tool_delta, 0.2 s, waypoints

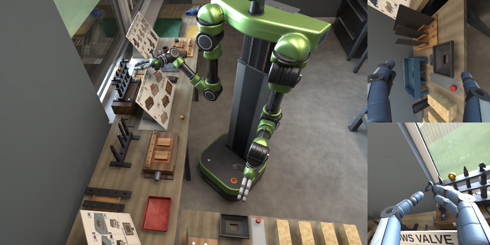R -341 881 1186, -98 15 -14, -8 36 93, 20, tips 0 -19 146, 12 18 147, -12 18 147. L 212 1120 464, -38 56 -74, 18 83 53, 126, tips 0 75 145, 12 -74 147, -12 -74 147. Base. Camera 1214, -5 77 64, 100 6 0

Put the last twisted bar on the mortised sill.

R521571477487486504501t500501500i500500500m500500500 L500500500i500500500m500500500 B500500500
